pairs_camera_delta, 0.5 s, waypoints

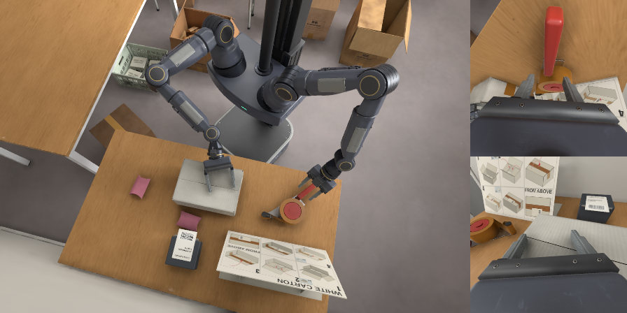R -54 126 1135, 19 98 3, -98 19 -6, 90. L 304 150 1168, -48 62 63, 60 75 -28, 58. Base. Camera 1226, -1 -35 -94

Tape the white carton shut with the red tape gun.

R: position x=+0 y=+1 z=+6 rotation rx=+0.7 ry=+0.0 rz=-0.2 | L: position x=-10 y=+24 z=+44 rotation rx=+0.2 ry=-0.7 rz=-1.6 grip=-40 | base forward=+0 left=+0 turn_left=+0.0
